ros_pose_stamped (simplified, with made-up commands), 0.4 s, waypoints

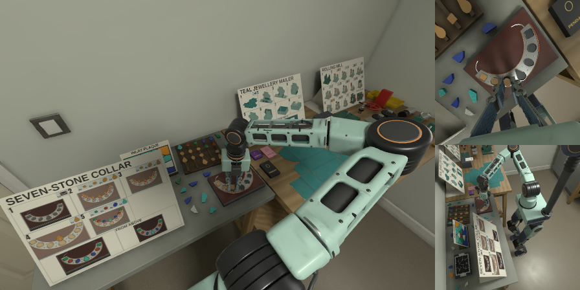R 356 -176 914, 0 -1 -100, -47 -88 0, 17. Base. Head -29 43. Camera -7 95 1557, 64 -35 -68, -48 -88 0
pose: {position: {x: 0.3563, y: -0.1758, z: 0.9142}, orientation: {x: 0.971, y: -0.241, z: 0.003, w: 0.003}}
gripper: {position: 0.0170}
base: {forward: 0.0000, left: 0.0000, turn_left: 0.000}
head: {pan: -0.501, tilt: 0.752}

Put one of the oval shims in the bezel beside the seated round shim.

pose: {position: {x: 0.3569, y: -0.1763, z: 0.9102}, orientation: {x: 0.971, y: -0.241, z: 0.003, w: 0.003}}
gripper: {position: 0.0221}
base: {forward: -0.0001, left: 0.0000, turn_left: 0.000}
